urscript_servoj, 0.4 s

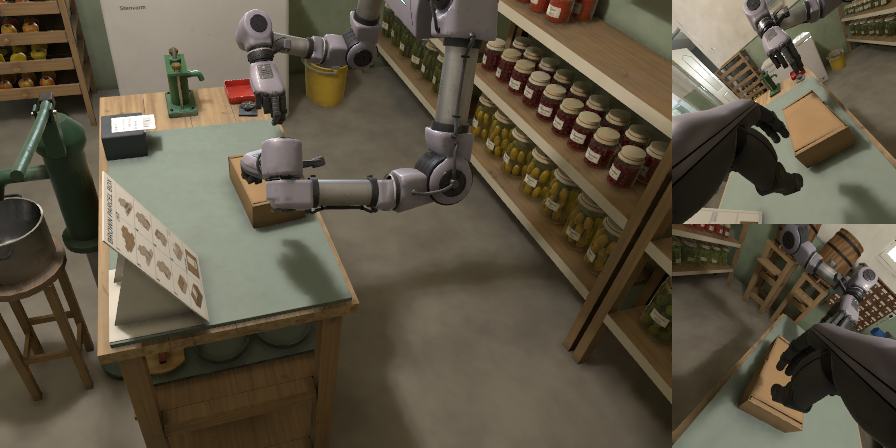R joints -2 10 107 -127 104 96, 321 -112 985, -1 7 -100, -14 99 7, 21, tips 16 30 123, 22 65 124, 5 66 124, -11 40 65, -27 38 58. L joints 0 22 96 -112 85 106, 382 169 976, -1 -18 -98, -21 96 -18, 56, tips 15 -12 124, 24 -81 125, 5 -83 125, -11 -40 66, -27 -38 59. Torso joints 599. Base. Camera 518 1134 1726, -22 -72 -66, -97 24 6
servoj([-0.0341, 0.1738, 1.8686, -2.2219, 1.8193, 1.6801]) # right
rq_move(200) # right
set_thumb([0.016, 0.030, 0.123]) # right
set_index([0.022, 0.065, 0.124]) # right
set_middle([0.005, 0.066, 0.124]) # right
set_ring([-0.011, 0.040, 0.065]) # right
set_little([-0.027, 0.038, 0.058]) # right
servoj([0.0048, 0.3831, 1.6695, -1.9506, 1.4912, 1.8441]) # left
rq_move(107) # left
set_thumb([0.015, -0.012, 0.124]) # left
set_index([0.024, -0.081, 0.125]) # left
set_middle([0.005, -0.083, 0.125]) # left
set_ring([-0.011, -0.040, 0.066]) # left
set_little([-0.027, -0.038, 0.059]) # left
set_torso([0.599])
set_base([0.000, 0.000, 0.0000])

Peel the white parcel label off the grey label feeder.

rq_move(183) # right
set_thumb([0.015, 0.026, 0.124]) # right
set_index([0.022, 0.068, 0.125]) # right
set_middle([0.005, 0.068, 0.125]) # right
set_ring([-0.011, 0.040, 0.066]) # right
set_little([-0.027, 0.038, 0.059]) # right
servoj([0.0053, 0.3836, 1.6684, -1.9501, 1.4910, 1.8436]) # left
rq_move(143) # left
set_thumb([0.015, -0.018, 0.124]) # left
set_index([0.023, -0.073, 0.125]) # left
set_middle([0.005, -0.075, 0.125]) # left
set_base([0.000, 0.000, -0.0002])
